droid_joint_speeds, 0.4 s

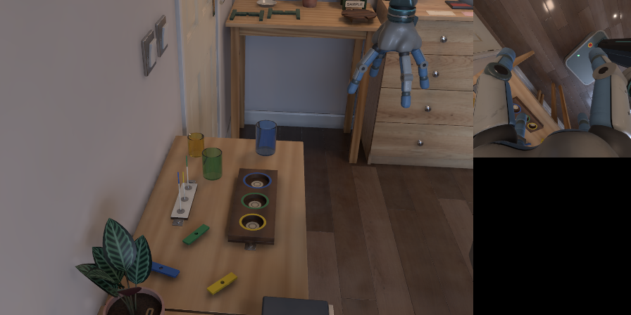R joints 90 -31 -2 92 -23 90 -126, 244 -413 243, 0 0 -100, 0 100 0, 160, tips 0 -93 158, 93 0 158, 0 93 158, -93 0 158. Torso joints 513. Base. Camera 788 633 714, -14 -84 -52, -99 16 0

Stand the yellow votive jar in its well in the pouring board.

[0.01, -0.04, 0.02, -0.02, 0.00, 0.00, 0.03, 0.00, 0.000, 0.000, 0.000, 0.000, 0.000, 0.000, 0.000, 0.000, 0.000, 0.000, 0.000, 0.000, 0.000, 0.032, 0.000, -0.018]
